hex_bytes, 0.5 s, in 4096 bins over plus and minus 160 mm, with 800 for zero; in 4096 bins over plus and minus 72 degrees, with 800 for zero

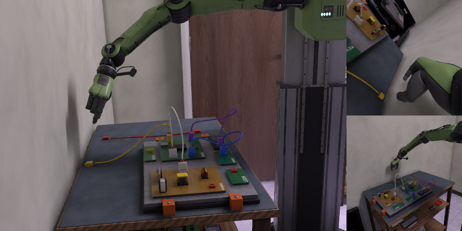R -266 323 1176, -36 93 0, 0 0 -100, 23, tips 15 20 125, 15 73 125, 6 44 75, -10 40 66. Base. Camera 1271, -1 27 96, 100 5 0

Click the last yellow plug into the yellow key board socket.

8F77FFA76800800800C29800800800800800800800800800800800800800800800
